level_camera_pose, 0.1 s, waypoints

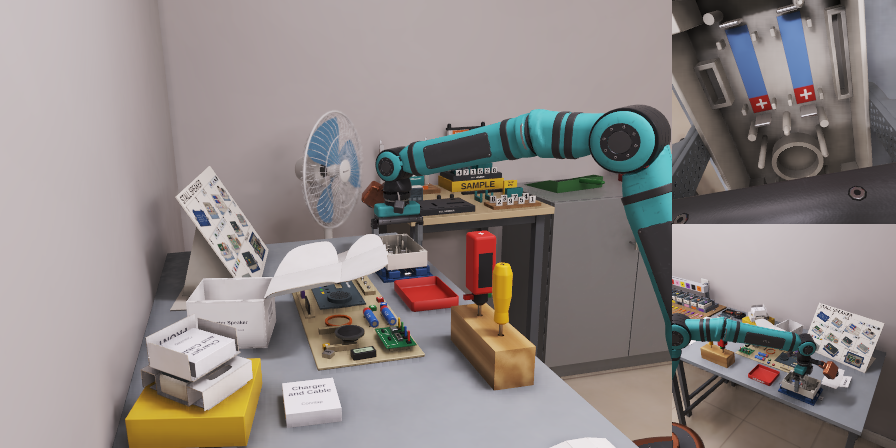R 145 459 1453, 0 100 0, -98 0 -19, 103. Camera 515, -1 26 97, 100 4 0
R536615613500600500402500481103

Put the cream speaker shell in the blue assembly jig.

R536617613500600500402500481093
